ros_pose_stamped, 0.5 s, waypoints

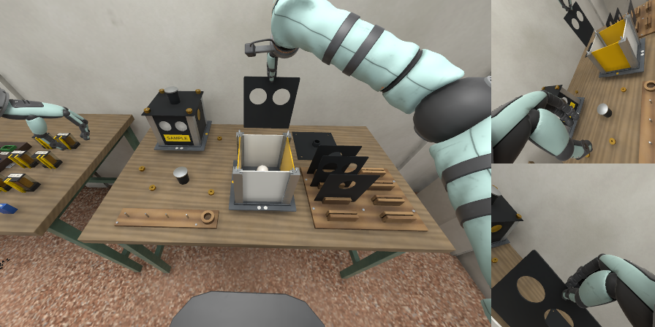R 652 -52 1187, 20 -2 -98, 98 4 20, 0, tips 13 38 104, 18 46 105, 4 46 105. L 439 427 1122, 0 0 -100, -82 57 0, 34, tips 13 -16 104, 18 -63 106, 3 -62 105. Base. Head 2 42. Camera 129 6 1394, 67 2 -74, 3 -100 0
right_pose: {position: {x: 0.6516, y: -0.0520, z: 1.1871}, orientation: {x: 0.689, y: 0.718, z: 0.061, w: 0.079}}
right_gripper: {position: 0.0000}
right_thumb: {thumb_x: 0.0133, thumb_y: 0.0381, thumb_z: 0.1037}
right_index: {index_x: 0.0178, index_y: 0.0457, index_z: 0.1047}
right_middle: {middle_x: 0.0038, middle_y: 0.0459, middle_z: 0.1049}
left_pose: {position: {x: 0.4386, y: 0.4272, z: 1.1218}, orientation: {x: 0.464, y: -0.886, z: -0.002, w: 0.000}}
left_gripper: {position: 0.0341}
left_thumb: {thumb_x: 0.0128, thumb_y: -0.0159, thumb_z: 0.1043}
left_index: {index_x: 0.0176, index_y: -0.0631, index_z: 0.1059}
left_middle: {middle_x: 0.0033, middle_y: -0.0622, middle_z: 0.1050}
base: {forward: 0.0000, left: 0.0000, turn_left: 0.000}
head: {pan: 0.033, tilt: 0.730}

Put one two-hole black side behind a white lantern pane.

right_pose: {position: {x: 0.6602, y: -0.0432, z: 1.1731}, orientation: {x: 0.688, y: 0.718, z: 0.066, w: 0.083}}
right_thumb: {thumb_x: 0.0192, thumb_y: 0.0763, thumb_z: 0.0756}
right_index: {index_x: 0.0160, index_y: 0.0188, index_z: 0.0868}
right_middle: {middle_x: 0.0044, middle_y: 0.0290, middle_z: 0.0948}
left_pose: {position: {x: 0.4383, y: 0.4262, z: 1.1223}, orientation: {x: 0.464, y: -0.886, z: -0.001, w: 0.000}}
left_gripper: {position: 0.0342}
left_thumb: {thumb_x: 0.0132, thumb_y: -0.0156, thumb_z: 0.1044}
left_index: {index_x: 0.0175, index_y: -0.0631, index_z: 0.1059}
left_middle: {middle_x: 0.0034, middle_y: -0.0620, middle_z: 0.1050}
base: {forward: 0.0000, left: 0.0001, turn_left: 0.000}
head: {pan: 0.035, tilt: 0.729}
